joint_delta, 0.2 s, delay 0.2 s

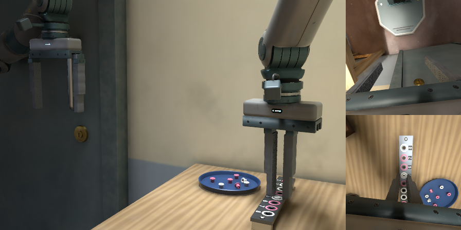R joints 12 91 -53 112 70 -51 38, 344 -581 34, 2 -2 -100, 14 99 -1, 18. L joints 55 10 -77 127 -116 115 -73, 361 -25 155, 0 0 -100, 0 100 0, 128. Torso joints 833. Camera -318 -693 269, 88 44 -15, 45 -89 1

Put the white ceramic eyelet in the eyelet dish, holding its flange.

R491513488544393509776500
